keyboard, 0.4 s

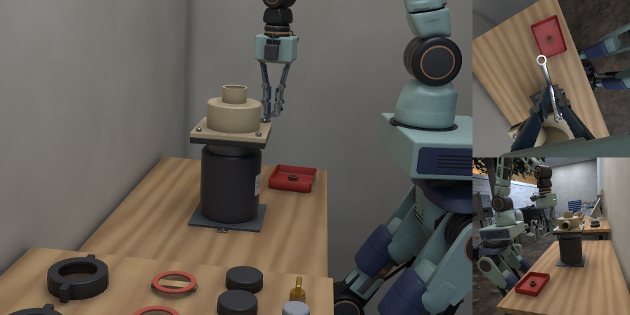R 106 325 1551, 0 100 0, 95 0 -32, 13. Camera 571, 1 28 96, 100 -4 0

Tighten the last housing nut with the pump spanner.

> d20 f1 s9 e16 x13
